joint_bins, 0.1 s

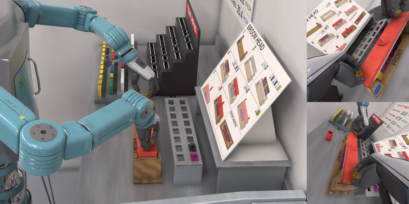R joints 80 49 -82 99 88 -52 -17, 510 -159 124, 0 -1 -100, 46 89 -1, 17, tips 15 31 124, 24 64 125, 6 63 125. L joints 71 42 -74 113 45 -71 50, 507 128 125, -1 1 -100, -94 35 1, 17, tips 16 -31 124, 24 -62 125, 7 -64 125. Torso joints 321. Base. Camera 461 -1185 899, 5 85 -52, 100 -5 2

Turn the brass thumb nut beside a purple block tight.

127 128 126 141 92 121 185 8 128 128 128 128 128 128 128 128 128 136 131 120 118 158 146 82 7 128 128 128 128 128 128 128 128 128 128 128 128 128
